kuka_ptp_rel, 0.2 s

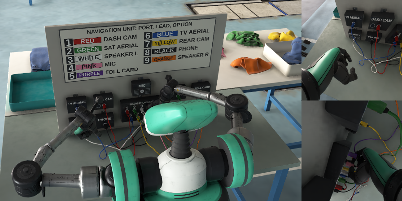R joints 106 30 -99 76 -82 65 -29, 652 -47 128, 33 76 -56, -5 -58 -82, 1, tips 16 36 106, 20 57 108, 6 45 62, -10 44 55, -22 42 51. L joints 120 84 -98 131 -102 75 -84, 459 246 190, 6 -48 -88, -78 -57 26, 12, tips 17 -28 106, 18 -66 108, 6 -44 74, -10 -40 66, -21 -39 59. Torso joints 204. Base. Camera -833 367 1272, 79 -23 -57, -25 -97 3

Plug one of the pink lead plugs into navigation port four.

R: PTP_REL {A1 -0.09, A2 -0.26, A3 0.11, A4 -0.74, A5 0.19, A6 0.14, A7 -0.51}
R: GRIP(0.0)
R: SET_thumb({thumb_x 0.8, thumb_y 3.8, thumb_z -3.5})
R: SET_index({index_x 1.2, index_y -3.8, index_z -3.8})
L: PTP_REL {A1 -0.04, A2 -0.11, A3 -0.03, A4 -0.11, A5 -0.01, A6 -0.03, A7 0.00}
